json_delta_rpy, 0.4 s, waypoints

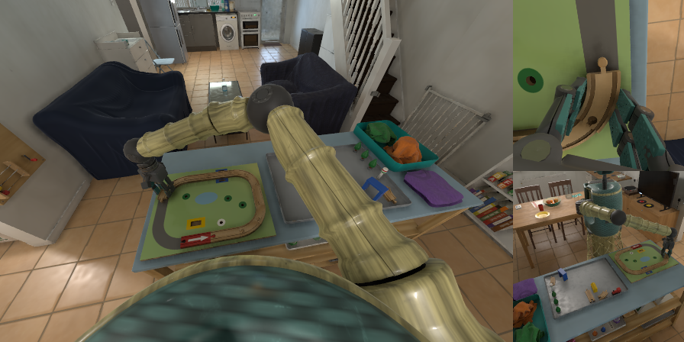R 550 456 41, 1 1 -100, 14 99 1, 43. Base. Camera 130 7 661, 68 6 -74, 9 -100 0

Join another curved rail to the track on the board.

{"arm": {"position": {"x": -0.8, "y": -1.0, "z": -6.2}, "rotation": {"roll": 0.0, "pitch": 0.0, "yaw": 0.5}, "grip": 0.29}, "base": {"forward": 0.1, "left": 0.0, "turn_left": 0.0}}
